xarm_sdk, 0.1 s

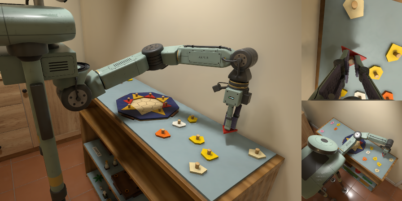R 687 -374 84, 1 0 -100, -96 -26 -1, 11. Base. Camera 71 -745 457, 52 75 -41, 84 -55 5
arm.set_servo_cartesian([687.0, -374.4, 84.2, -179.6, -0.4, -74.8])
arm.set_gripper_position(75)
base.move(0.0, 0.0, 0.0)

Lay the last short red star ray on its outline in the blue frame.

arm.set_servo_cartesian([667.3, -330.5, 85.1, -180.0, 0.1, -55.7])
arm.set_gripper_position(0)
